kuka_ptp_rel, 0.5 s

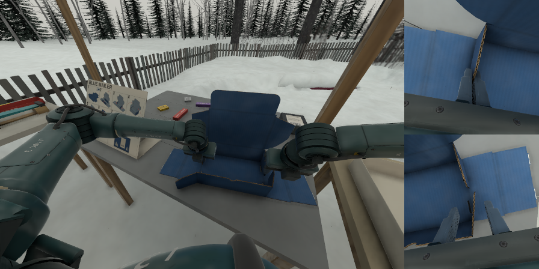R joints 118 38 -122 124 -103 64 -95, 438 -142 97, 38 0 -93, 3 -100 1, 45. L joints 86 37 -97 111 -119 77 -101, 486 115 43, 39 -1 -92, 0 -100 1, 2. Torso joints 300. Base. Head 14 37. Camera 112 21 461, 77 20 -61, 25 -97 0

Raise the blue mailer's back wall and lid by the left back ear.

R: PTP_REL {A1 -9.49, A2 -4.70, A3 -3.91, A4 -8.68, A5 -9.99, A6 -6.34, A7 2.78}
L: PTP_REL {A1 0.03, A2 0.03, A3 0.02, A4 0.06, A5 0.01, A6 0.03, A7 0.02}
L: GRIP(0.0)
